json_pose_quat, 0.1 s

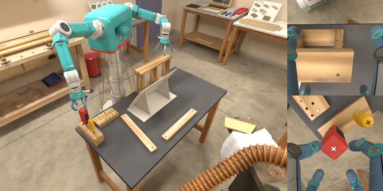R 196 -750 260, 0 0 -100, -20 -98 0, 58, tips 0 -36 124, 36 0 123, 0 36 123, -36 0 123. L 460 116 280, 0 -1 -100, -38 92 -1, 126, tips 0 73 123, 72 0 123, 0 -72 124, -73 0 124. Base. Camera 856 -1352 1033, -28 71 -65, 93 38 1
{"right": {"position": [0.196, -0.750, 0.260], "rotation": [0.002, 0.995, -0.101, 0.002], "gripper": 0.058, "thumb": [0.000, -0.036, 0.124], "index": [0.036, 0.000, 0.123], "middle": [0.000, 0.036, 0.123], "ring": [-0.036, 0.000, 0.123]}, "left": {"position": [0.460, 0.116, 0.280], "rotation": [0.003, 0.194, -0.981, 0.003], "gripper": 0.126, "thumb": [0.000, 0.073, 0.123], "index": [0.072, 0.000, 0.123], "middle": [0.000, -0.072, 0.124], "ring": [-0.073, 0.000, 0.124]}, "base": [0.000, 0.000, 0.000]}

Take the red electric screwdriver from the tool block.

{"right": {"thumb": [0.000, -0.035, 0.124], "middle": [0.000, 0.035, 0.123], "ring": [-0.035, 0.000, 0.123]}, "left": {"thumb": [0.000, 0.074, 0.123], "index": [0.073, 0.000, 0.123], "middle": [0.000, -0.073, 0.124], "ring": [-0.072, 0.000, 0.124]}}
